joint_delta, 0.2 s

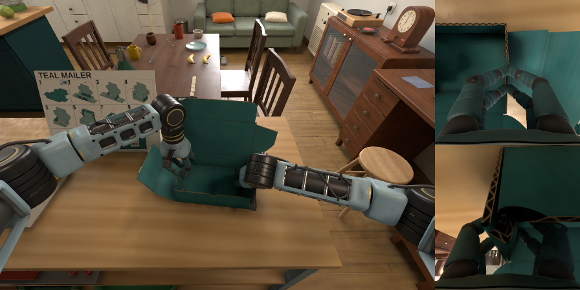R joints 57 36 -82 108 33 -82 -9, 496 -111 32, 47 -6 -88, 12 99 -1, 27, tips 19 -13 131, 19 30 131, -19 25 131, -19 -12 131. L joints 73 28 -81 81 78 -90 -45, 510 120 75, -6 0 -100, 12 99 -1, 0, tips 17 6 130, 19 -3 129, -19 -6 129, -19 4 130. Torso joints 734. Base. Head 0 47. Camera 128 -1 594, 68 0 -73, 0 -100 0

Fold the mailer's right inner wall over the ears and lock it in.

R502495503491509503494494t500504499i500495499m500495499r500504498 L490493493482497509493501t501497499i500505498m500506499r500494498 T499 B500500500
